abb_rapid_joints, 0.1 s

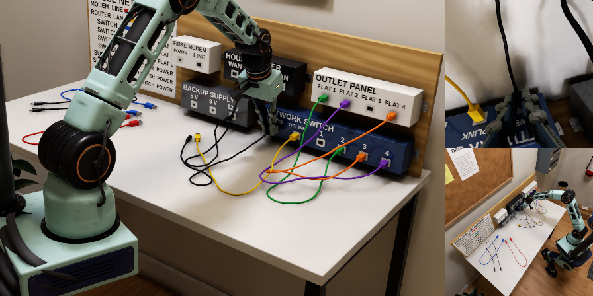R joints -12 34 9 89 -7 33 4, 649 214 862, 38 15 -91, -34 94 1, 10. Torso joints 228. Base. Camera -345 -1007 1492, 52 75 -41, 83 -55 4
MoveAbsJ [-11.8,34.3,9.3,89.5,-7.0,32.6,3.5], vmax, fine, tool0;
g_MoveTo 10.4;
Set_torso [227.8];
Set_base [0.0,0.0,0.0];

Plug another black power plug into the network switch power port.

MoveAbsJ [-12.4,36.1,9.1,85.2,-7.2,36.8,3.7], vmax, fine, tool0;
g_MoveTo 0.0;
Set_base [-0.1,0.0,0.0];
